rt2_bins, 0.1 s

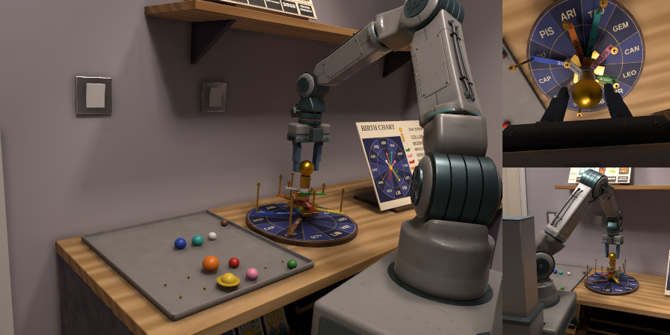R 514 -254 172, -1 -1 -100, -36 -93 1, 53. Base. Camera -127 722 423, 64 -74 -22, -75 -66 6

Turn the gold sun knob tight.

0 128 128 128 127 128 128 213 128 128 128
